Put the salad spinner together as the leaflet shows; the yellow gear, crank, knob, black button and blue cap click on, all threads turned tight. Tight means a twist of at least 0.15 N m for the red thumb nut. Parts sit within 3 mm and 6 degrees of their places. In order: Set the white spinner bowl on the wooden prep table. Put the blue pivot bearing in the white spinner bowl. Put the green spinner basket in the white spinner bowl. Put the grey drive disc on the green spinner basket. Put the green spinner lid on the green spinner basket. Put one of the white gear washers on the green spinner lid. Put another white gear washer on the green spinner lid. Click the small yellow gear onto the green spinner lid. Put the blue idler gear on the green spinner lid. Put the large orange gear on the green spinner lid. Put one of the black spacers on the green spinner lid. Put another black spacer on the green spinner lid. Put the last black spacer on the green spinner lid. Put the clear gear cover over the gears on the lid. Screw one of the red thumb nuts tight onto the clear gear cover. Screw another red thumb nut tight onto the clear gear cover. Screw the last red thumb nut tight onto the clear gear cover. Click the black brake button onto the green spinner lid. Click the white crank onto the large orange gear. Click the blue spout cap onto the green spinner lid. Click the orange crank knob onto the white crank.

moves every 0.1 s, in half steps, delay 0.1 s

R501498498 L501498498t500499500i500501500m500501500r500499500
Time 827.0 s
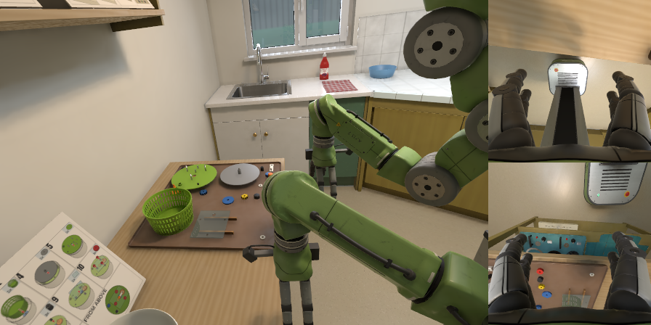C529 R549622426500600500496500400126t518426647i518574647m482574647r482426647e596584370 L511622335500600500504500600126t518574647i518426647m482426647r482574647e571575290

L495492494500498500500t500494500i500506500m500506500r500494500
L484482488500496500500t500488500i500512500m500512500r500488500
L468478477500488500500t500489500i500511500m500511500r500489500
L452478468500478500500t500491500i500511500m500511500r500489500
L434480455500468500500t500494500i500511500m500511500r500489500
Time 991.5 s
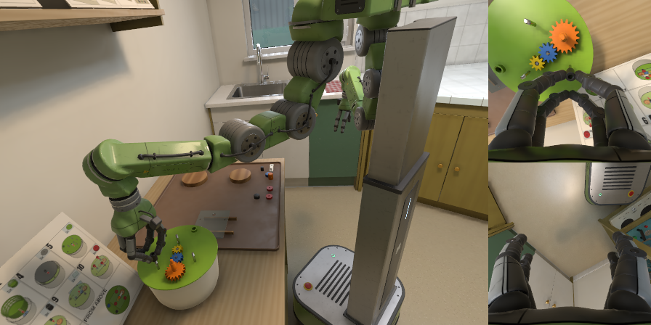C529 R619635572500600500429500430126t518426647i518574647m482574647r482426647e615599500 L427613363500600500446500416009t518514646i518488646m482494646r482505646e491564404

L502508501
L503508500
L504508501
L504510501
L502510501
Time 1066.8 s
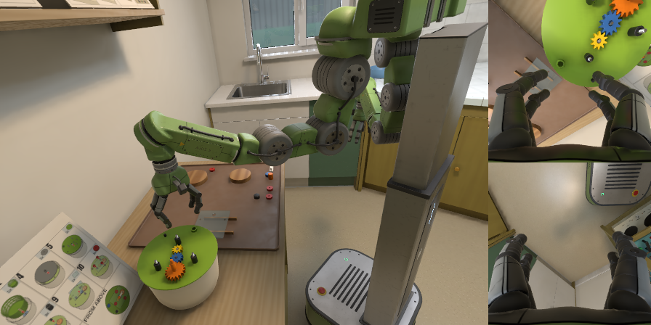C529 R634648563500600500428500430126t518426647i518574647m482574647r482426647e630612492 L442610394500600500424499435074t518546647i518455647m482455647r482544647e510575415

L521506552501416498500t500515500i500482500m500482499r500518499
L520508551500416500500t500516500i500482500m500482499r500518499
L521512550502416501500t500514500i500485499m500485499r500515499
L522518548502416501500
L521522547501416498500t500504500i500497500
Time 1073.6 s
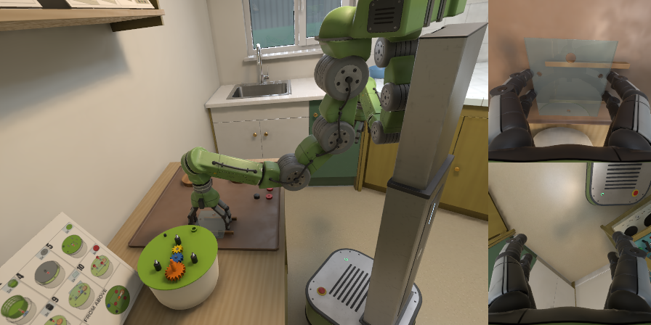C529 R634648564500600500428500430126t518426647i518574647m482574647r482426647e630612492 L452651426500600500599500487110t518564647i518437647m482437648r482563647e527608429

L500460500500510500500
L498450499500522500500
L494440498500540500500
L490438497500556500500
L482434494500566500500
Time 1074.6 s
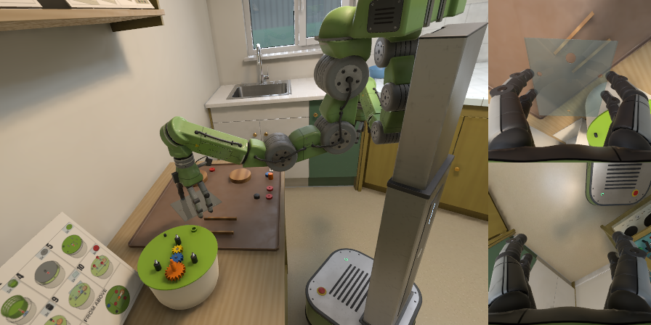C529 R634648564500600500428500430126t518426647i518574647m482574647r482426647e630612492 L443623422500600500556500417110t518564647i518437647m482437648r482563647e516588428

L466452458500572500500
L468456452502572501500
L473462446500572503500
L479466440499572502500
L484472437499572502500
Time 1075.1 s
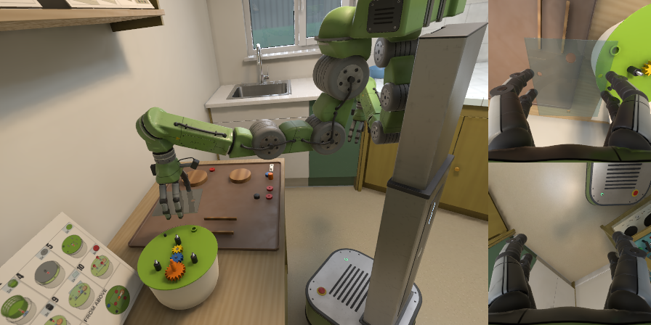C529 R634648563500600500428500430126t518426647i518574647m482574647r482426647e630612492 L435613410500600500494500400110t518564647i518437647m482437648r482563647e508574423

L491476434499572502500
Re500502500 L497482432499572502500e498446472
L503484431499572502500e499458470
L509484430499572502500e498480469
L511490429499572502500e496500468
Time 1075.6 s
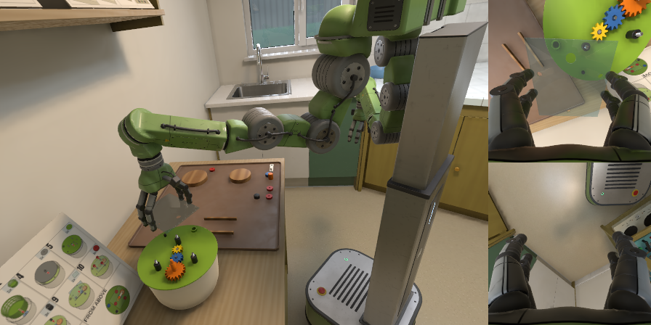C529 R634648563500600500428500430126t518426647i518574647m482574647r482426647e630612492 L433608393500600500434500425110t518564647i518437647m482437648r482563647e505562415

L516492430499572502500e501496468
L521496434500570500500e505498469
L524498439500564500500e505504472
L524500443499554502500
L525504449499534502500
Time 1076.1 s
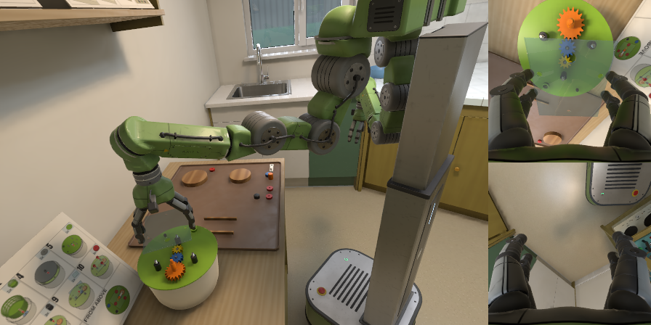C529 R634647563500600500428500430126t518426647i518574647m482574647r482426647e630612492 L437607375500600500403500476110t518564647i518437647m482437648r482563647e505562407

L524508456500516500500
L518510468
L510508483
L506504492
hold
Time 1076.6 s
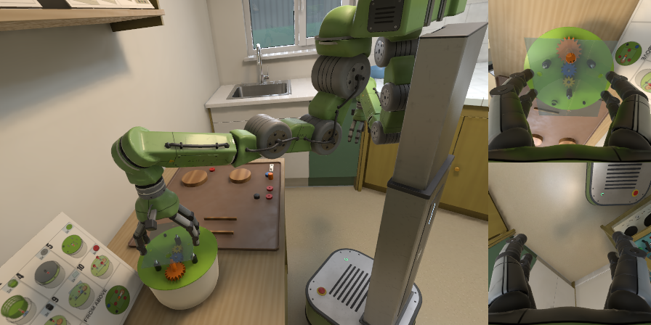C529 R634647563500600500428500430126t518426647i518574647m482574647r482426647e630612492 L441610367500600500401500488110t518564647i518437647m482437648r482563647e507562403

hold
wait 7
L503498502
L504502501
L504506501
L503508500500498500500
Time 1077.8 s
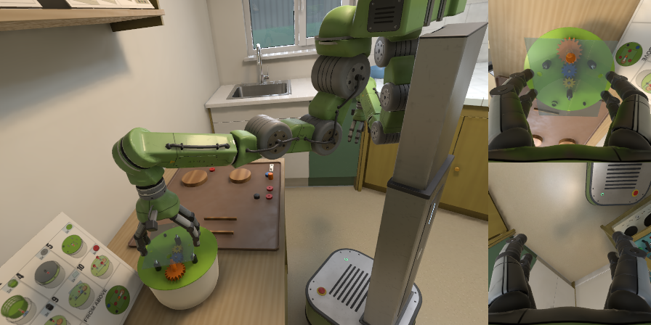C529 R634648563500600500428500430126t518426647i518574647m482574647r482426647e630612492 L441610367500600500401500488110t518564647i518437647m482437648r482563647e508563403

L503508500m500520502
L504506501499498502500
L504506501499498502500
L504508501500498500500
L503508500500498500500
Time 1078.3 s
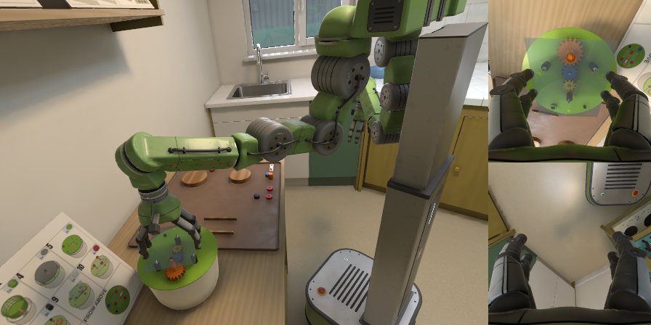C529 R634647563500600500428500430126t518426647i518574647m482574647r482426647e630612492 L441613367500600500401500486110t518564647i518437647m482437648r482563647e508565403

L503508500500498500500
L503508500500498500500
L502508501
L503506502
L503506502
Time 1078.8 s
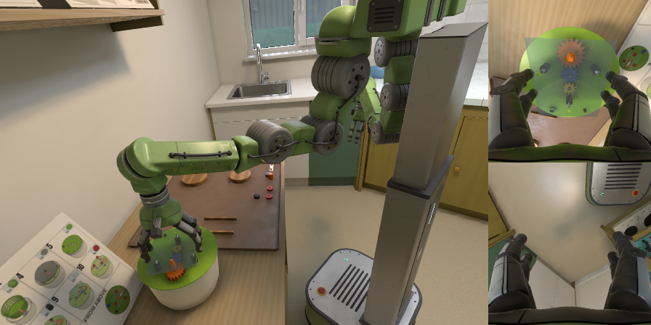C529 R634647563500600500428500430126t518426647i518574647m482574647r482426647e630612492 L441616367500600500401500484110t518564647i518437647m482437648r482563647e508567403

L503506500
L503508500
L503508500
L503508500
L503508500
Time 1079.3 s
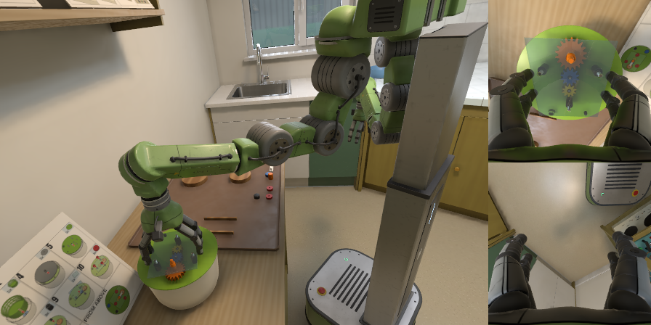C529 R634648563500600500428500430126t518426647i518574647m482574647r482426647e630612492 L441618367500600500401500484110t518564647i518437647m482437648r482563647e508568403

L504508501
L503506502
L502502501
hold
L503500500
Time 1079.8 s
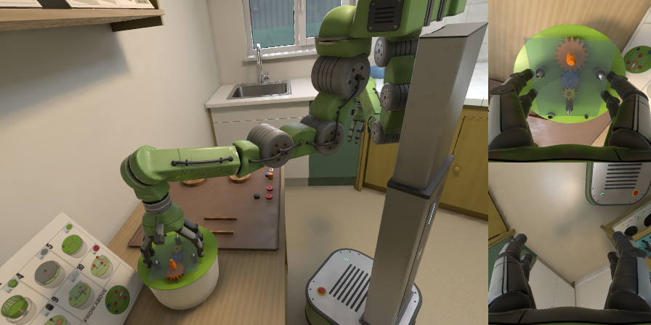C529 R634648563500600500428500430126t518426647i518574647m482574647r482426647e630612492 L441620367500600500401500484110t518564647i518437647m482437648r482563647e508569403

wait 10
L503498500
L504500498t500489502i500517502m500515502r500482502
Lt500496501i500506501m500505501r500494501
Lt500501500i500499500m500499500r500501500
Lt500501500i500499500m500499500r500501500
Lt500502500i500499500m500498500r500502500
L503498500t500502500i500498500r500502500
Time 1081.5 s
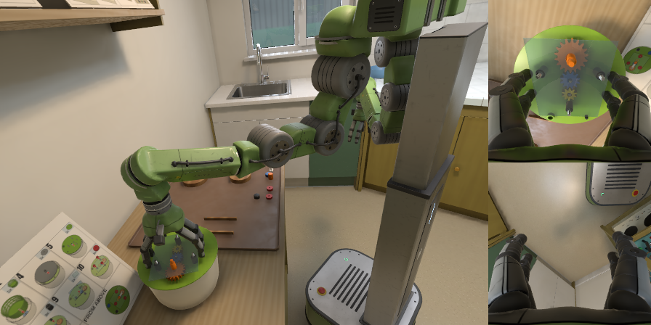C529 R634648563500600500428500430126t518426647i518574647m482574647r482426647e630612492 L442620367500600500401500484114t518565647i518435647m482435647r482565647e508570403

Lt500506500i500495500m500495500r500505500
Li500494500r500505500
Lm500496500
hold
L502496501r500501500
L501484498
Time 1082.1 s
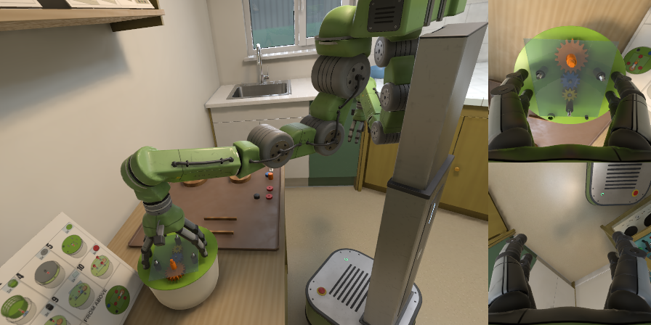C529 R634648563500600500428500430126t518426647i518574647m482574647r482426647e630612492 L442620366500600500401500484126t518572647i518428647m482428647r482571647e509570403

L502470504t500497500i500503500m500502500r500497500
L504462522t500491500i500508500m500508500r500491500
L506462546500504500500t500489500i500512500m500511500r500488500
L506474573500520500500t500490500i500511500m500510500r500489500
L507488593500536500500t500493499i500511499m500510499r500489499
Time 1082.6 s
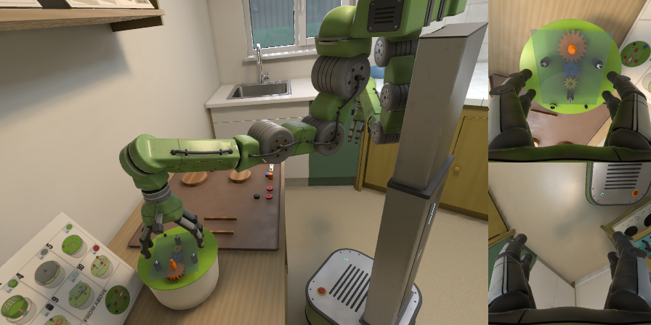C529 R634647563500600500428500430126t518426647i518574647m482574647r482426647e630612492 L442614371500600500401500485111t518564647i518436647m482436647r482563647e509567405

L507500606501546498500t500495500i500511500m500510500r500489500
L506504608501548498500t500495500i500512500m500510500r500488500
L508508609501550498500t500494500i500513500m500511500r500487500
L507510611501550498500t500492500i500512500m500511500r500488500
L508512609503548500500t500492500i500512500m500511500r500488500
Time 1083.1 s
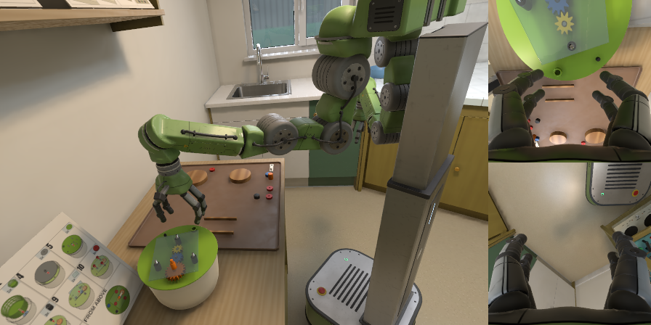C529 R634648564500600500428500430126t518426647i518574647m482574647r482426647e630612492 L442613397500600499403500524083t518553647i518454647m482451647r482546647e515568418

L508512609502548501500t500491500i500512500m500512500r500488500e515518541
L507514606502550501500t500491500i500512500m500512500r500488500e511518540
L506514608501550498500t500492500i500511500m500512500r500489500e506516539
L507516606501548498500t500489500i500505500m500506500r500495500e503516537
L507518606503548500500t500488500i500504500m500506500r500496500e503516537
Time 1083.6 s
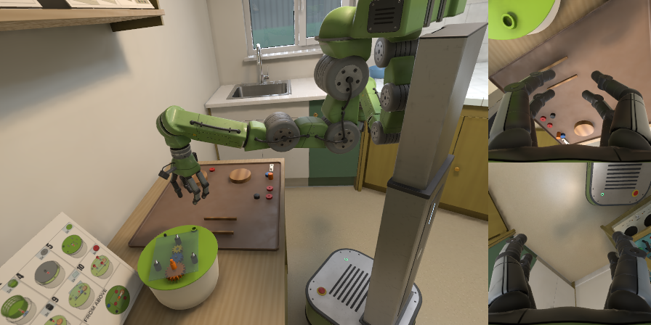C529 R635648564500600500428500430126t518426647i518574647m482574647r482426647e630613492 L443617426500600500423500564052t518540647i518472647m482469647r482528647e519572429

L507518606502550501500t500488500m500504500e503510537
L507518606502550501500t500497499i500507499m500509498r500493499e499506539
L507518606500548500500t500498500i500501500m500502500r500499500e496506539
L506520605503548500500t500498500i500499500r500501500e492506539
L506520605502548501500e491504540
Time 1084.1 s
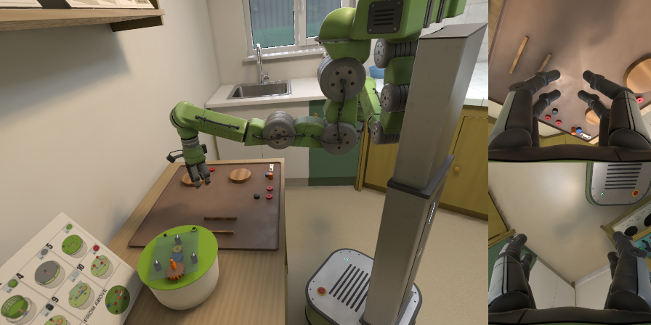C529 R635648564500600500428500430126t518426647i518574647m482574647r482426647e630613492 L444622454500600499458501591033t518527647i518478646m482478646r482522646e519575439

Re500498500 L506522605502548501500m500499500e490506542
L507522606502550501500
L507522606502550501500
L507524603502548501500
L505526602502548501500
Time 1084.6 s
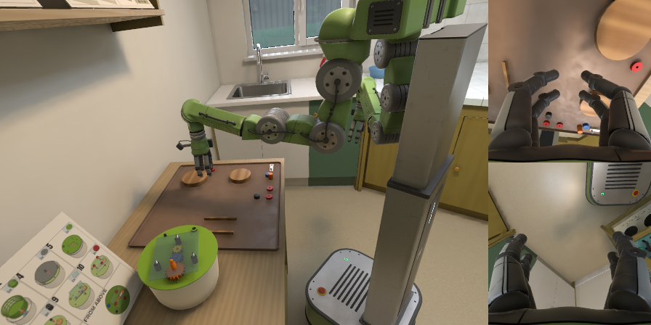C529 R635648564500600500428500430126t518426647i518574647m482574647r482426647e630613492 L445628482500600499501501600033t518525647i518476646m482476647r482524646e515575451

L504528604502550501500
L505530602502548501500
L505530595504536501500
L505532585504524501500
L504530567503512502500
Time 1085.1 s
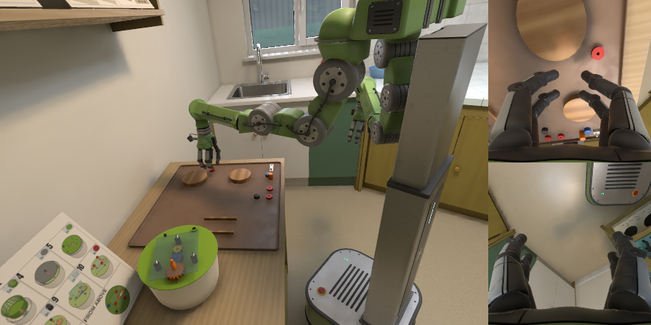C529 R635648564500600500428500430126t518426647i518574647m482574647r482426647e630613492 L446636508501600499541500591033t518525647i518476646m482476647r482524646e510573465

L503528551
L501522530
L501516513
Re500498503 L500508503e498514503
Re502496501 Le499512502
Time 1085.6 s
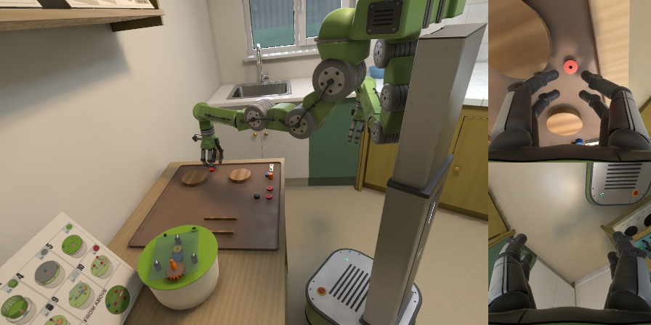C529 R635648564500600500428500430126t518426647i518574647m482574647r482426647e630613492 L447643521501600500546500589033t518525647i518476646m482476647r482524646e507573473

hold
L500500497500500500500
hold
L501498498
hold
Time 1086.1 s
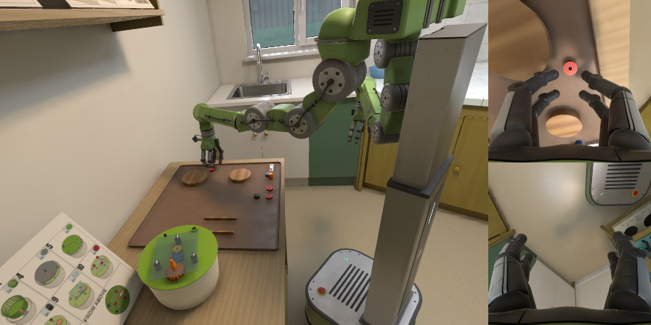C529 R635648564500600500428500430126t518426647i518574647m482574647r482426647e630612492 L447644521500600500546500589033t518525647i518476646m482476647r482524646e507574473

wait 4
L500498497
hold
hold
hold
L503508500500498500500
L503520500500496500500
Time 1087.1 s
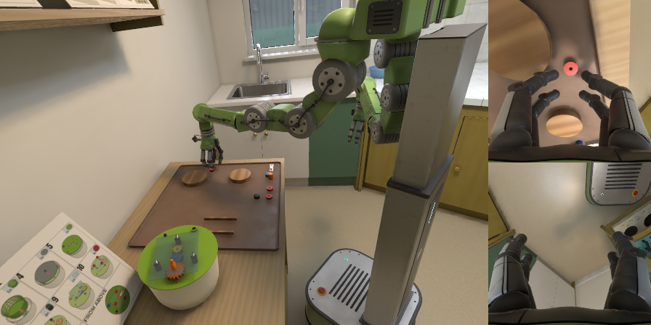C529 R635648564500600500428500430126t518426647i518574647m482574647r482426647e630612492 L446644521500600500546500589033t518525647i518476646m482476647r482524646e507574473

L503528500499494502500
L502530501500494503500
L502524501
L501516498
hold
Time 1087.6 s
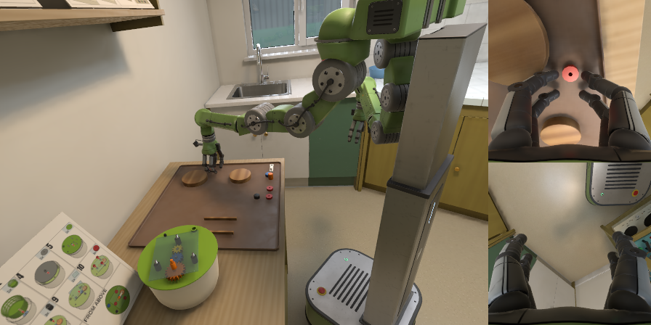C529 R635648564500600500428500430126t518426647i518574647m482574647r482426647e630612492 L446651521500600500542500591033t518525647i518476646m482476647r482524646e507577473

hold
Lt500497500i500502500m500503500r500498500
Lt500495500i500505500m500505500r500495500
Lt500494500m500505500
Lt500495500i500505500m500505500r500495500
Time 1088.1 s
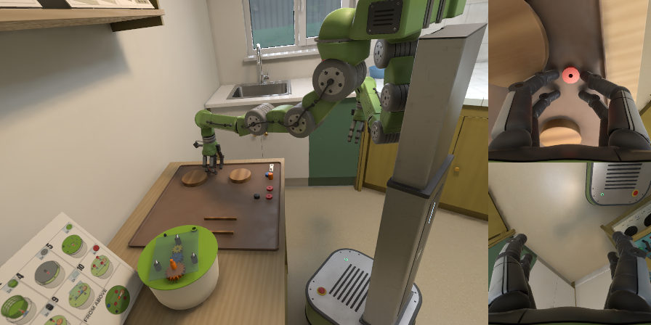C529 R635648564500600500428500430126t518426647i518574647m482574647r482426647e630612492 L446651521499600500542500591028t518522647i518477646m482478647r482522646e507577473

Lt500495500i500505500m500505500r500495500
Lt500499500i500500499m500505500r500495500
Lt500500499i500500499m500505500r500495500
Lm500505500r500495500
Li500500501m500505500r500495500
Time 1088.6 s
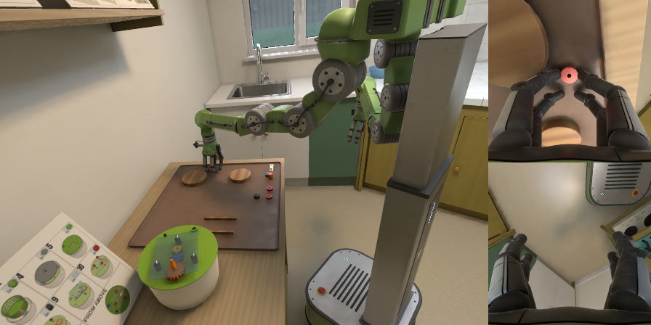C529 R635648564500600500428500430126t518426647i518574647m482574647r482426647e630612492 L446651521499600500542500591023t518519647i518479646m482485647r482515647e507577473

Lm500506500r500495500
Lm500506500r500495500
Li500500499m500506499r500495500
Li500500499m500504500r500495500
Lt500497499i500508498m500505498r500495498
